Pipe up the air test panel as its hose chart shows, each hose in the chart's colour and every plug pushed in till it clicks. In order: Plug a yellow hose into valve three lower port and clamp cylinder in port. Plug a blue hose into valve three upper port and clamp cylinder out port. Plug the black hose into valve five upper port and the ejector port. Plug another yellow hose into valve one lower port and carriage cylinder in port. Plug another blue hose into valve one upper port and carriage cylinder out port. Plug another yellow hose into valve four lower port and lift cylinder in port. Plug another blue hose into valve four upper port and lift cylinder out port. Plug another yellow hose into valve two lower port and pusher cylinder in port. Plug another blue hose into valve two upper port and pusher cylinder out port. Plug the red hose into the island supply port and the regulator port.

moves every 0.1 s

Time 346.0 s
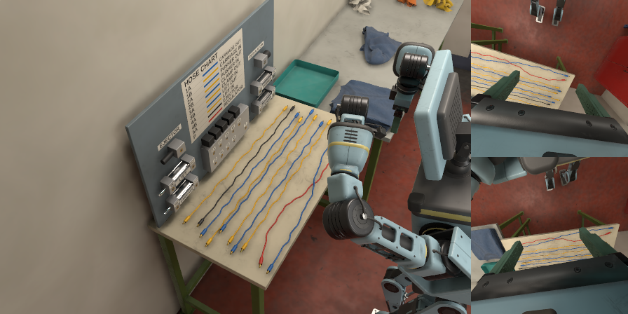C546 R619754526500600500454500411110e649736586 L568753480500600500454500411110e555728410

hold
B503498499
B512494497
B523487495
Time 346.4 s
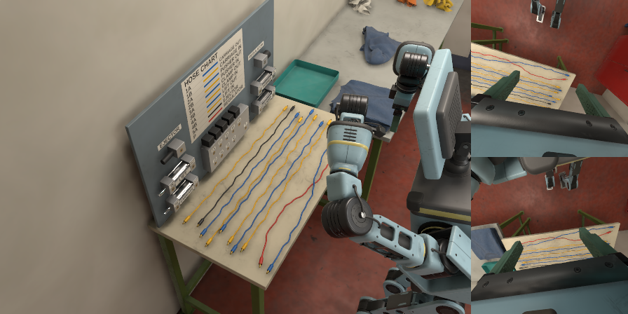C546 R619753528500600500454500411110e648736588 L567753482499600500454500411110e554728412

B534481493
B543476490
B549472488
B552470488
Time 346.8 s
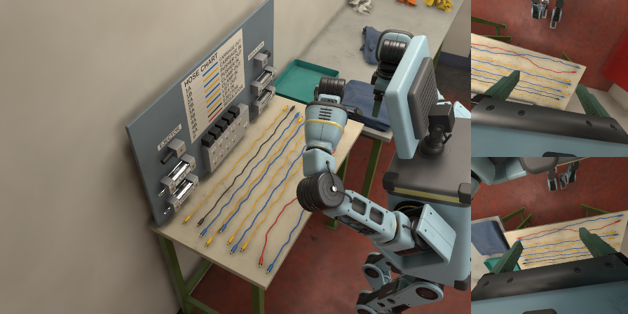C546 R607754549500600500451500413110e641736606 L555753505500600500451500413110e541728432

B554470488
B552471488
B549472488
B542476490
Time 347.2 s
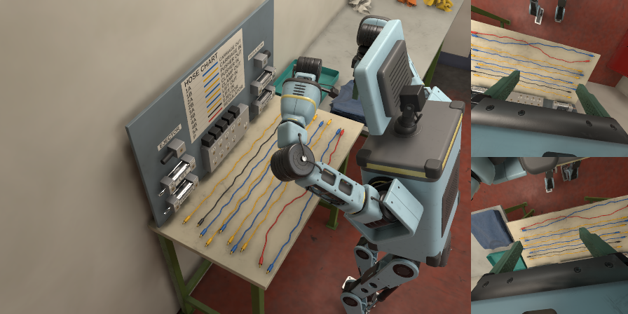C546 R596754573501600500448500415110e632736628 L542754531500600499448500415110e526728458

B534481492
B523487495
B512493497
hold
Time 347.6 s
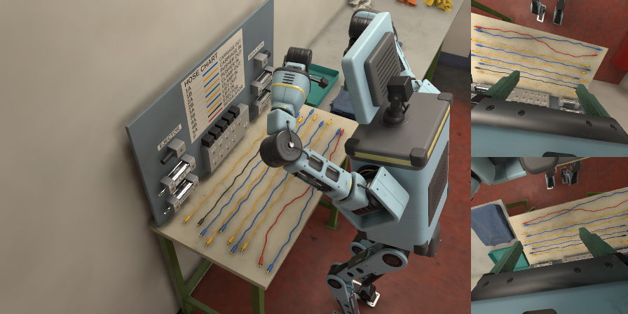C546 R592754583501600500446500416110e628736639 L538753541500600499447499415110e519728471

hold
hold
hold
hold
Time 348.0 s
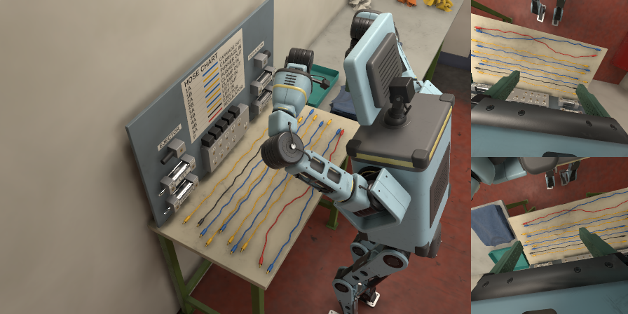C546 R593754582500600500446500416110e628736639 L538753540500600500447500415110e519728471

hold
hold
hold
R499504501 L499504501e493511506
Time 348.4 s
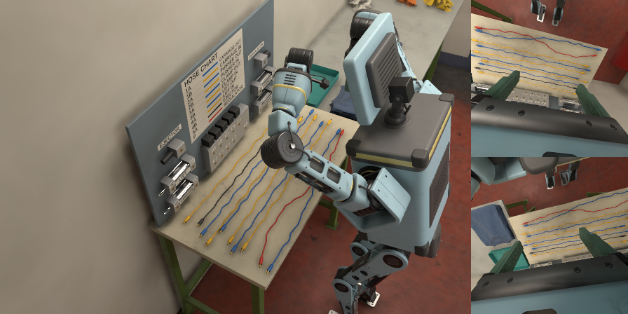C546 R593754582500600500447500416110e628736639 L538753540500600500447500415110e519728471

R494516504498500498500e492515505 L497514503499500499500e482532517
R488530508497500495500e485530510 L496522503e478543521
R485537510496500493500e481538511 L498522501e484536514
R489530507497500495500e485533508 L502513498e493520505
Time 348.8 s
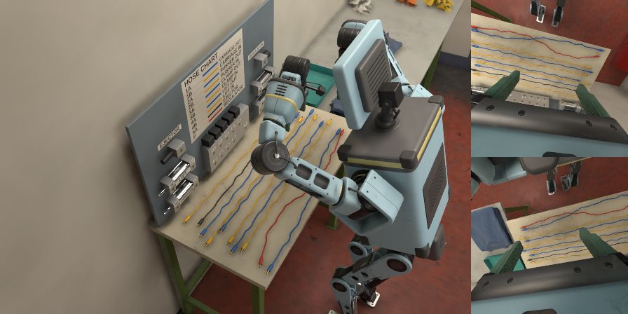C546 R587768585508600495446500416110e622748643 L537763541501600499447499415110e511743478

R495518503498500497500e491520505 L505504496501500501500e499507500
R500506500 L505498497501500501500
hold
R499502500500500500500
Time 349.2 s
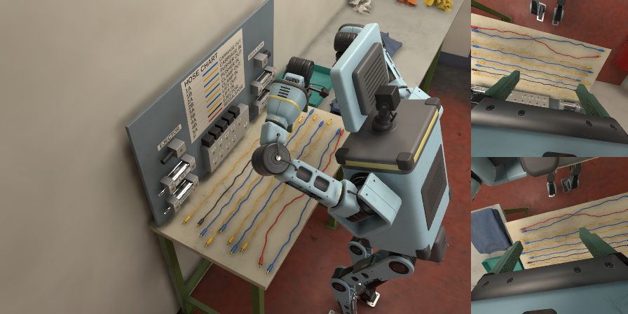C546 R587770585510599494446500416110e620753644 L538762540500600500447500415110e511744478

hold
hold
R494505503495506499460e507505505
R486511506489513497460e511513510
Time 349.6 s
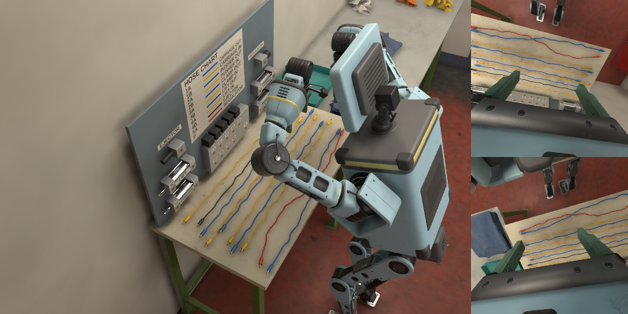C546 R585772586510599488441497419096e621754645 L538763540500600500447500415110e511744478

R478518511482520497460e514525515 L500500501
R472523514478524498460e517534518
R468524516477526500460e522536517
R467524515476527502462e526535515
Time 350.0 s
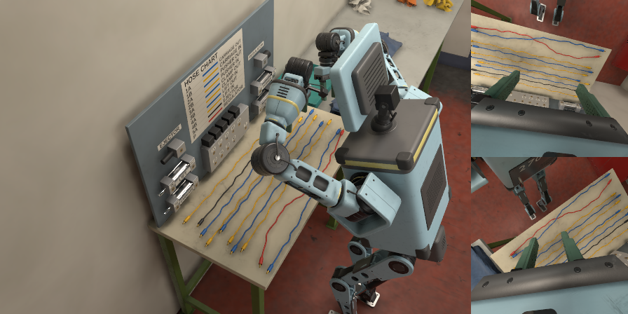C546 R572782592502589455417477450038e628767652 L538763541500600500447500415110e511744478

R467523515477528503500e527533512
R466521515478528504500e528529509
R465519514478528505500
R465519514478529505500
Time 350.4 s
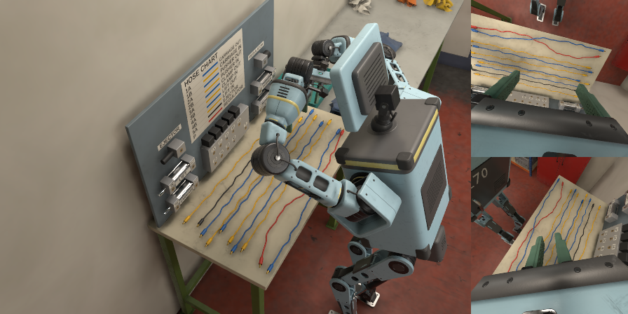C546 R557792599473569433407463499022e640780656 L538762540500600500447500415110e511744478

R465516514479529505500
R466514515480529505500
R466513516480530503500
R468512516481530502500
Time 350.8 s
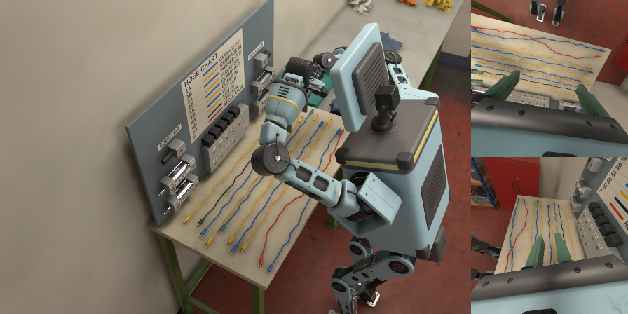C546 R542799606440547435420467550022e648789657 L538762540500600500447500415110e511744478

R475510514484525501500
R482507511489518501500
R490503506494510501500e503497500
Re502496500
